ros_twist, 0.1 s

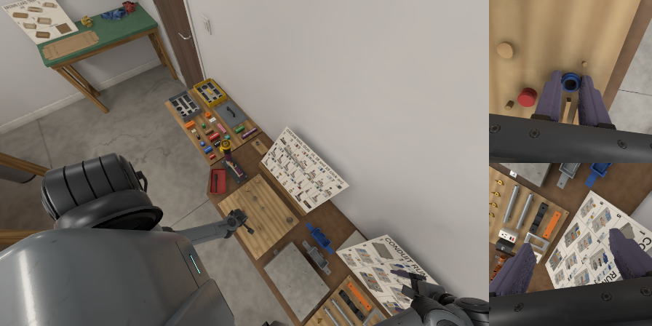R 510 -392 389, 0 0 -100, 74 67 0, 94. L 214 128 16, 0 0 -100, -100 -3 0, 24. Base. Camera 195 48 1053, 24 33 -91, 81 -59 0

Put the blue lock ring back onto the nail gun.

right_twist: {linear: {x: 0.000, y: 0.000, z: 0.000}, angular: {x: 0.00, y: 0.00, z: 0.00}}
right_gripper: {position: 0.094}
left_twist: {linear: {x: 0.000, y: 0.000, z: 0.065}, angular: {x: 0.00, y: 0.00, z: 0.00}}
left_gripper: {position: 0.015}
cmd_vel: {linear: {x: 0.000, y: 0.000}, angular: {z: 0.00}}
